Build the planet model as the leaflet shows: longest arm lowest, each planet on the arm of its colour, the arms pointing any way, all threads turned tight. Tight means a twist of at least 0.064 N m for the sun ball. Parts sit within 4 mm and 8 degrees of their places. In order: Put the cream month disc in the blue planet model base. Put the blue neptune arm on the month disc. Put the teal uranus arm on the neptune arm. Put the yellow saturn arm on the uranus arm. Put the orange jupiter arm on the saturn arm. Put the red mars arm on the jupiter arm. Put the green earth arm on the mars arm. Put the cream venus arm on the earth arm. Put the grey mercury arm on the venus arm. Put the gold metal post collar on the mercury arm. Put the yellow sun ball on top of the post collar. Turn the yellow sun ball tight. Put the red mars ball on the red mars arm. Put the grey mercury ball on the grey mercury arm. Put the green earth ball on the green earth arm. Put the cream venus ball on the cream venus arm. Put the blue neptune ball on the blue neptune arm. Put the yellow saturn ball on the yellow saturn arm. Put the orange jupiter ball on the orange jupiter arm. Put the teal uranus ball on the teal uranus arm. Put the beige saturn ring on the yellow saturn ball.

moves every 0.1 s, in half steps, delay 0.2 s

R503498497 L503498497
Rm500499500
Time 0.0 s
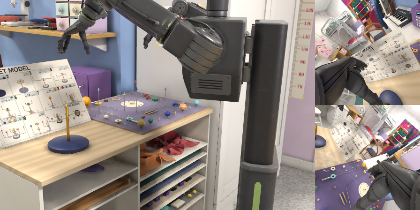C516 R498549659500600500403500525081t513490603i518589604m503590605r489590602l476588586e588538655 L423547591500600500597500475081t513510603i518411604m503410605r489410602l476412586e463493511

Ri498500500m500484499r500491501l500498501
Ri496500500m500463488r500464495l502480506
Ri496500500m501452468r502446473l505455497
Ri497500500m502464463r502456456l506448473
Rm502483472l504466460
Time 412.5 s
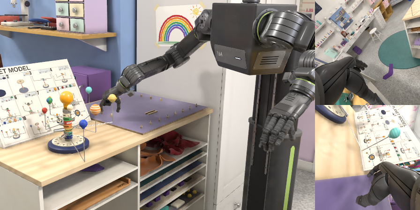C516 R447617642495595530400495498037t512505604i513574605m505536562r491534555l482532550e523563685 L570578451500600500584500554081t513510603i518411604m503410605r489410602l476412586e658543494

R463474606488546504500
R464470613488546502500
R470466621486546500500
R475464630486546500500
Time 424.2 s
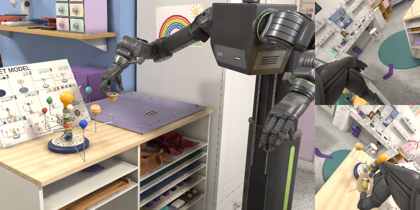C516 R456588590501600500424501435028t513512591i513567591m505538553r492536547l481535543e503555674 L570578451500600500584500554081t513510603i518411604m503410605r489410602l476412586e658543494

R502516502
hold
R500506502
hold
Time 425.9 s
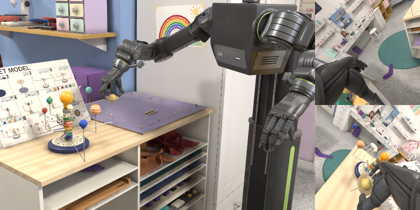C516 R456591590501600500424501435034t513508593i513571593m505537554r492536548l481535544e503555674 L570578451500600500584500554081t513510603i518411604m503410605r489410602l476412586e658543494

R509456505m500500504r500500502l501499502
R522430509i500501501l501499503e489458516
R535406516t500498502i500502502e485428529
R544390521500498500500r500500502e487406541
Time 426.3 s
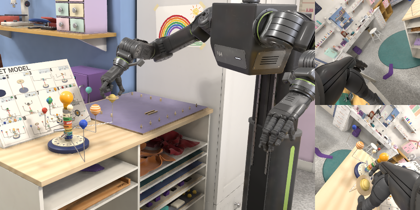C516 R457587590501600500424501435037t513505595i513573596m505536562r492534552l482533547e503553675 L570578451500600500584500554081t513510603i518411604m503410605r489410602l476412586e658543494

R548390522e490402538
R546400521r500500502e495410531
R539422516e497428519
R530446511502502498500e498452512
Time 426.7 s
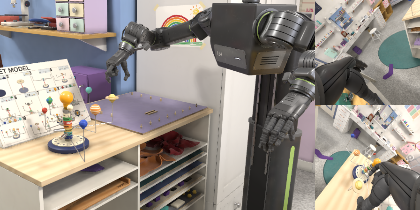C516 R462572593500600500424500435040t513503597i513575598m505536562r492534554l482532549e501542680 L570578451500600500584500554081t513510603i518411604m503410605r489410602l476412586e658543494

R519468507
hold
hold
hold
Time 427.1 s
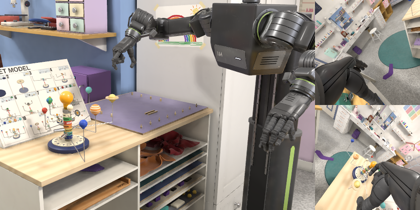C516 R468562595500600501424501435040t513503597i513575598m505536562r492534555l482532550e501532682 L570578451500600500584500554081t513510603i518411604m503410605r489410602l476412586e658543494

R502498502
hold
hold
hold
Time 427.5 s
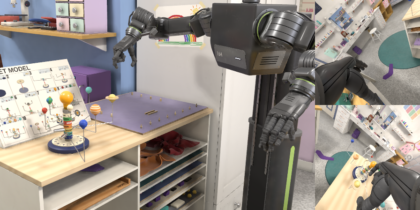C516 R468561595501600501424501436040t513503597i513575598m505536562r492534555l482532550e500532682 L570578451500600500584500554081t513510603i518411604m503410605r489410602l476412586e658543494

hold
hold
hold
hold
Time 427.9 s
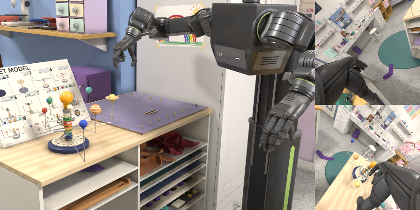C516 R468561595501600501424501435040t513503597i513575598m505536562r492534555l482532550e500532682 L570578451500600500584500554081t513510603i518411604m503410605r489410602l476412586e658543494

done
